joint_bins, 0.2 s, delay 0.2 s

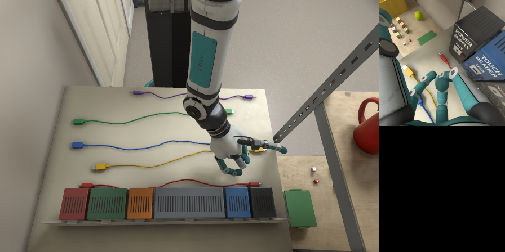R joints 8 63 110 -56 -40 152, 607 58 69, 52 47 -72, -4 -82 -56, 91, tips 0 -119 127, -10 3 128, 12 17 146, 13 -17 93, -20 -6 147. Torso joints 897. Base. Camera 768 -174 756, -41 13 -90, 19 98 6

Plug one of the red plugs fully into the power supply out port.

126 133 120 125 130 133 147 128 128 128 128 128 128 128 128 128 128 128 128 128 128 128 128 128 128 128
